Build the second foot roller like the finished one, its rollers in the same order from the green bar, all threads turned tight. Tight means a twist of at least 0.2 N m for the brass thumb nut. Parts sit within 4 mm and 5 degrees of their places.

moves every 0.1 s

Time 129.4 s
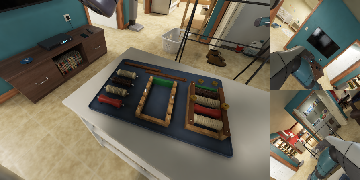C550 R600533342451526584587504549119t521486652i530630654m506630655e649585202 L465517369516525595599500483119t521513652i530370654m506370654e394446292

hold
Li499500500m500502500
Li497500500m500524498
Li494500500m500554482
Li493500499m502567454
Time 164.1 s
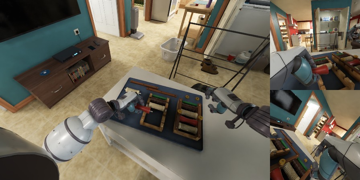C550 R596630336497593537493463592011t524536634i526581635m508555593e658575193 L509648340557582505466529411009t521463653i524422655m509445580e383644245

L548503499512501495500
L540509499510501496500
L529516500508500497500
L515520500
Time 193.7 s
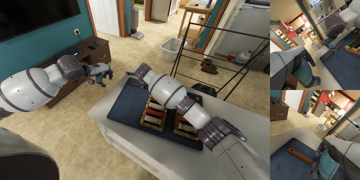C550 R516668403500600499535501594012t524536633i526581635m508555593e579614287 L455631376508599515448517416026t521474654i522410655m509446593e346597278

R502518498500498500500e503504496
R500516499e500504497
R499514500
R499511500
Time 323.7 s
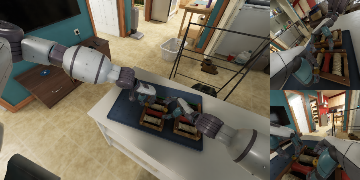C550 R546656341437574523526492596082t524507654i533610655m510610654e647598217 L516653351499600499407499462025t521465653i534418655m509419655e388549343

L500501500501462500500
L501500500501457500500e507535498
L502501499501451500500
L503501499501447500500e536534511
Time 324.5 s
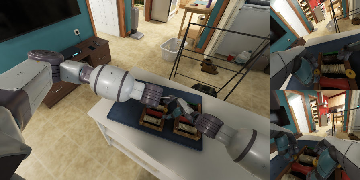C550 R546657342437574523526492596082t525507654i533610655m510610654e647598217 L517654352502600499524499403025t521465653i534418655m509419655e409577346

L501509500500470503500e534524502
L500505499500485503500e518512501
L500502499
L500501500500500501500
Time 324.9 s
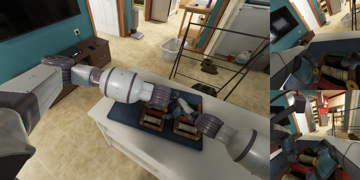C550 R546657342437574523526492596082t525507654i533610655m510610654e647598217 L517656352500600500542500409025t521465653i534418655m509419655e417584346

hold
hold
L500502500t500498501i500504500m500504500
Lt500496501i500506500m500506500
L500502500500501501500i500506500
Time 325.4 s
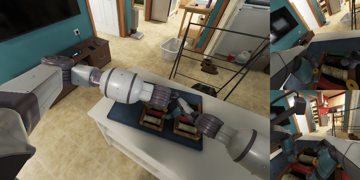C550 R546657342437574523526492596082t525507654i533610655m510610654e647598217 L517657352500600500542500409021t521463654i534421655m509422655e418584346

L501501501500504501500t500497500i500502500m500501500
L501501500500512500500t501493497i499504498m500503498
L500501499500521500500t502485495i499507497m500507496
L499500499500536500500t501487496e466475499
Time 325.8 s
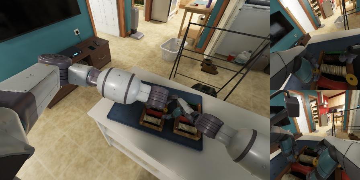C550 R546657342437574523526492596082t525507654i533610655m510610654e647598217 L517657352499600500526500404015t522459653i534423654m509424654e414581346

L499499499499550499500t501485496i499508498m499508497
L498499500499557499500t502477492i498512496m499512495e445463490
L498499500499557499500t502473489i497515495m499514494
L498499501499554499500t502473489e458465489
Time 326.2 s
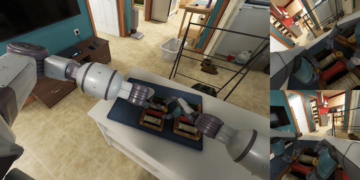C550 R547656342437574523526492596082t524507654i533610655m510610654e647598217 L516657351497600500453499412013t522458652i534424654m508424654e395568344

L499499501499551498500t502474490m500514494
L499499501499546498500t501475491e485462498
L500499501498541499500t501476491
L500499501498536500500t501477492i498514496m499513495
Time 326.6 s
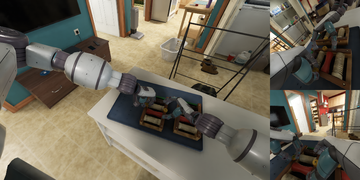C550 R546657342437574523526492596083t524507653i533610655m510609654e647598217 L516657352498600501408499460013t522458652i534424654m509424654e389553343

L501499501498530500500t501478492i498513496
L501499501499525500500t501479493i498512496m499512495
L501500501499520500500t501480493i498510496m500511495e529460512
L500500502499516500500t501484495i498509497m500509496e521476508
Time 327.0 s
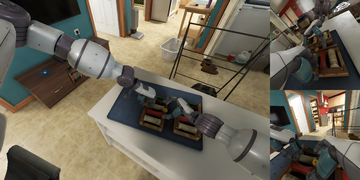C550 R546657342437574523526492596082t524507653i533610655m510609654e647598217 L516657352499600500400499497013t521459653i534425654m508425654e399535348

L500499502500515501500t500489497i498506499m500506498e507498503
L500499501500517501500t500487496i498507498m500507497
L500500502499522500500t500484495i498509497m500508497e484542494
L500500502499527500500
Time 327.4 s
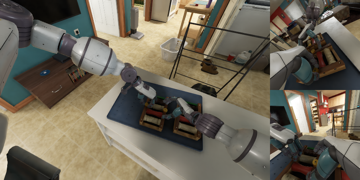C550 R546656342437574523526492596082t525507654i533610655m510610654e647598217 L516657352499600500403499522014t522459653i534424655m509425654e398541348

L499500502499532500500t500484495
L500500502500537500500
L500500502500542500500
L501500502500549501500e540514513
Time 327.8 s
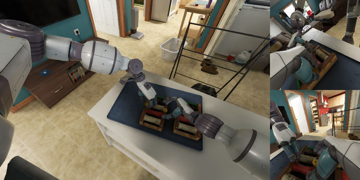C550 R546656342437574524527492596082t525507654i533610655m510610654e647598217 L516657353500600501426500567014t522459653i534424655m509425654e402554349

L501500502500555502500e554507517
L502500502500559502500e561503516
L502500501500559502500e563500514
L502500501500559502500
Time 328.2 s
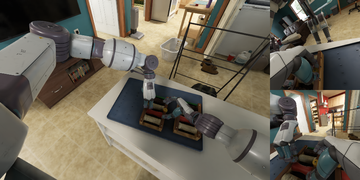C550 R546656342437574524527492596082t525507654i533610655m510610654e647598217 L517657353501600500498500600014t522459653i534424655m509425654e424555354

L502500500501560502500e557494508
L502500500501560502500
L502500499501559502500e544487503
L501500499501550502500
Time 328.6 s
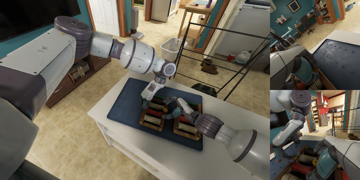C550 R546656342437574524527492596082t525507654i533610655m510610654e647598217 L517657353501600499573500568014t522459653i534424654m509425654e443552357

L500500499502539502500e523488501
L500500499502522502500
L500500500501509501500
Lt498484495
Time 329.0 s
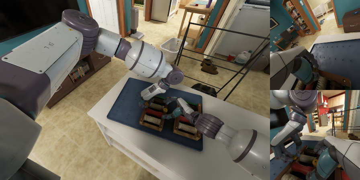C550 R546656341437574524527492596082t525507654i533610655m510610654e647598217 L517657352500600499593500537014t523459653i534424654m509425654e449549357

hold
Lt498487496i499507498m500506497
L500500500501499501500t500495499i499503499m500503499
L500499500500497501500t501500500i500499500m500499500
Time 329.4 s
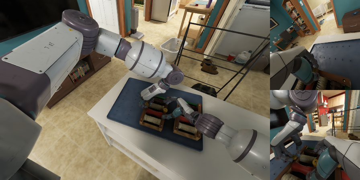C550 R546656341437574524527492596082t525507654i533610655m510610654e647598217 L517656352499600500593501537014t522459653i534424654m509425654e449549357

L500499500500495500500t500501500
L500500501500494500500i500499500m500499500
L500500501500493500500t500500499i500499500m500499500
L500500501500492500500t500502500i500497500m500497500
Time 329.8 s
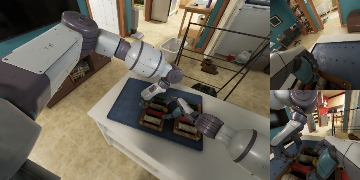C550 R546656342437574524527492596082t525507654i533610655m510610654e647598217 L517656352499600500589501545018t522461653i534422655m509423655e448550357

L500498501500492499500t500504500i500496500m500496500
L500496502500491499500
L500495502499476500500t500502500i500499500e487501500
L500495503499457500500e476505499
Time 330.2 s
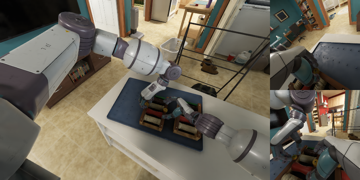C550 R546656342437574524527492596082t525507654i533610655m510610654e647598217 L517655353500600500579500562026t522465653i534418655m509419655e445551357

L499495503499446500500e463508497
L497496502500443499500i499500500e454508496
L497498501500443499500t499500500e449506494
L497500501499443499500
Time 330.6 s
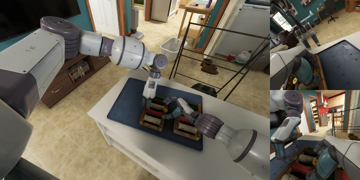C550 R546656341437574524527492596082t525507654i533610655m510610654e647598217 L517653353499600501512499599025t522465653i534419655m509419655e428553355

L498499501499444499500e443502488
L497500500499444499500
L499499500500445498500e445493484
L498500499500447498500
